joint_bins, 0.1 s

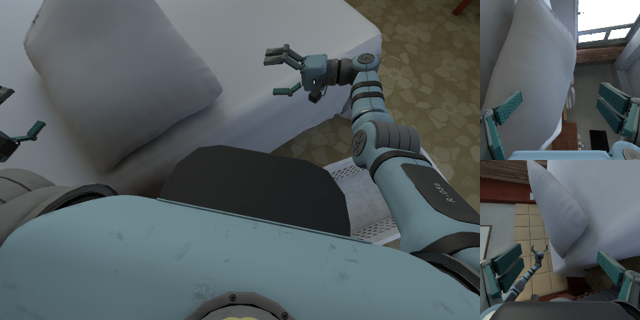R joints 50 -1 32 73 -87 -8, 519 16 753, 1 96 -29, 2 -29 -96, 120. L joints -48 70 55 -138 -61 123, 294 628 753, 99 -4 -14, 14 -11 98, 120. Torso joints 175. Head 11 69. Camera 75 11 1230, 36 7 -93, 20 -98 0

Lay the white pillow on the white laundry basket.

128 128 127 128 128 128 255 127 128 128 129 128 128 255 121 128 128
